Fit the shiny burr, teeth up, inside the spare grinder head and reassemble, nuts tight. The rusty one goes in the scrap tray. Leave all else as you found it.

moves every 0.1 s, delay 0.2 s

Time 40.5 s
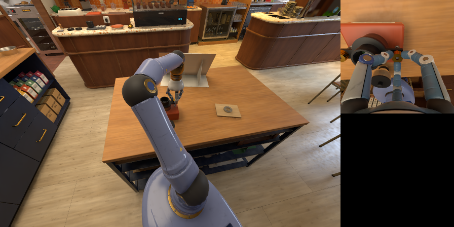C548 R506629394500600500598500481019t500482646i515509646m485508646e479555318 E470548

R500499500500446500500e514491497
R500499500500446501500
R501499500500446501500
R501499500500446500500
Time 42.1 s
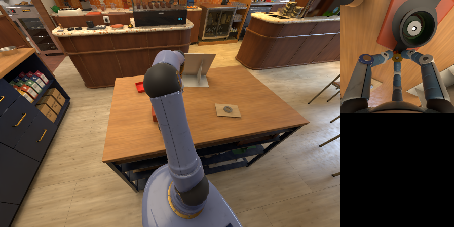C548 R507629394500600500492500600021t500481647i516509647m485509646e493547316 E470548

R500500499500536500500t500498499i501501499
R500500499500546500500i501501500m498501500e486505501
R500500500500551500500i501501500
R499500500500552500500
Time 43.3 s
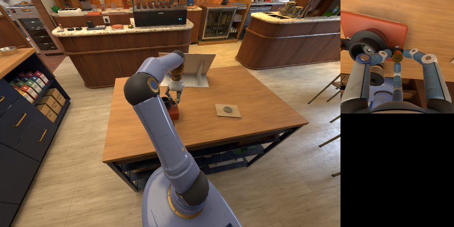C548 R506629394500600500592500461029t500477647i520511646m481511647e477556318 E470548

R500500500499552500500
R500500501500549500500
R500500500500531500500
R499500499500511500500
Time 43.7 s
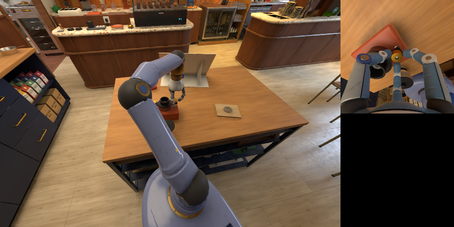C548 R506629393500600500548500412030t500477647i520511646m480511647e472560320 E470548

R500500500
hold
Rt500503500i498499500m502499500
R500500500500498500500t500505500i496498500m504498500
R500500500500497500500t500505500m504498500
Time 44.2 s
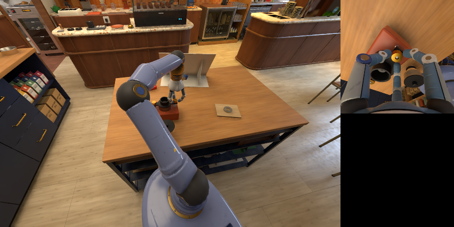C548 R506629393500600500531500405030t500477647i520511646m480511647e471562320 E470548

R500500500500497500500t500501500i496498500m504498500
R500500499500496500500t500501500i499500500m502499500
R500500499500493500500t500506497i494496497m506497497
R500500500500487500500t500512495i488493494m511494494
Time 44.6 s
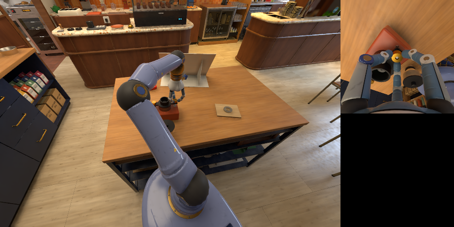C548 R506629393500600500534500406023t500480647i517510647m484509647e471562320 E470548

R500500500500471500500t500515493i484490491m515491491
R500499500500455500500m514492492e510490497
R500499500500448500500
R500499500500446500500
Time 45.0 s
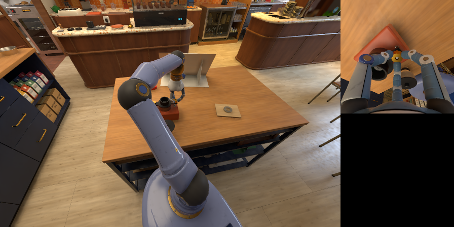C548 R506629393500600500555500417019t500482646i515510646m485508646e473560319 E470548

R500499499500446500500i487489491
R500499500500446500500
R500499500500446500500e514491497
R500499500500447501500
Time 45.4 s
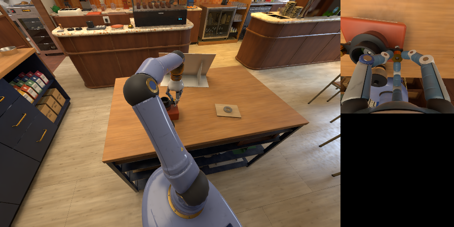C548 R506629393500600500600500491019t500482646i515510646m485508646e481554318 E470548

R500499500500447501500
R500498500500446500500
R500498500501446500500
R501498500500447501500e512494498
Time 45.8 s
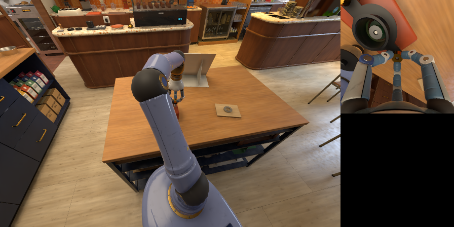C548 R506629394500600500583500556019t500482646i515510646m485508646e485551317 E470548

R501498500500446500500
R500499501500450500500
R500498500500469500500
R500499500500488500500
